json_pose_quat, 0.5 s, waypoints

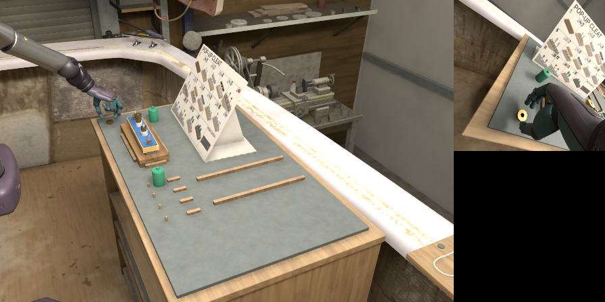R 483 397 51, 0 0 -100, 98 -18 0, 35, tips 15 22 125, 23 72 125, 6 71 125, -10 40 66, -21 39 59. Base. Camera 266 -1140 792, 36 77 -52, 91 -42 0
{"arm": {"position": [0.483, 0.397, 0.051], "rotation": [0.001, -0.768, -0.641, 0.002], "gripper": 0.035, "thumb": [0.015, 0.022, 0.125], "index": [0.023, 0.072, 0.125], "middle": [0.006, 0.071, 0.125], "ring": [-0.010, 0.040, 0.066], "little": [-0.021, 0.039, 0.059]}, "base": [0.000, 0.000, 0.000]}

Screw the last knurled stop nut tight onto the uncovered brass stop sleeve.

{"arm": {"position": [0.481, 0.397, 0.027], "rotation": [0.001, -0.768, -0.641, 0.001], "index": [0.024, 0.072, 0.125]}}
